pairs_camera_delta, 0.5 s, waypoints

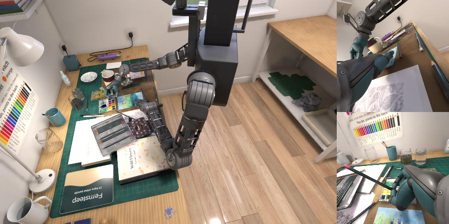R -383 -85 1268, 12 99 6, -99 12 -3, 0, tips 17 38 105, 19 53 108, 7 45 63, -10 43 56. L -173 -12 1299, -10 49 87, 56 75 -36, 21, tips 55 -104 75, 24 -134 108, 5 -146 109, -15 -135 107. Base. Camera 1678, -5 -67 -75

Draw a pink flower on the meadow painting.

R: position x=+59 y=+11 z=+6 thumb thumb_x=+4 thumb_y=+15 thumb_z=-9 index index_x=+4 index_y=-15 index_z=-11 ring ring_x=+0 ring_y=+0 ring_z=+0 | L: position x=+4 y=+11 z=+6 rotation rx=-2.7 ry=+1.5 rz=-1.3 grip=-15 thumb thumb_x=+0 thumb_y=+0 thumb_z=+0 index index_x=+0 index_y=+9 index_z=+7 middle middle_x=+0 middle_y=+2 middle_z=+2 ring ring_x=+0 ring_y=+4 ring_z=+3
